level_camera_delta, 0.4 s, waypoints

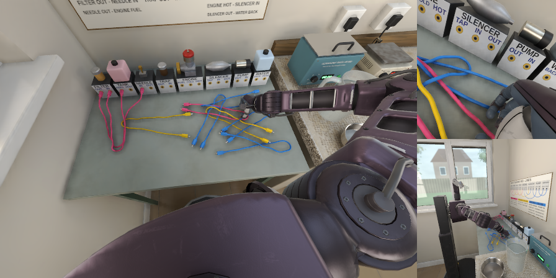R 139 519 406, -24 97 0, -1 0 100, 12, tips 14 22 91, 14 57 92, 6 36 62, -8 34 56, -18 32 50. Base. Head -19 62. Camera 522, 0 88 47, 100 0 0

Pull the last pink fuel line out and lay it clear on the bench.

R500508499500500500501t500500500i500501500m500500500r500500500l501500499 B500500500 E501500
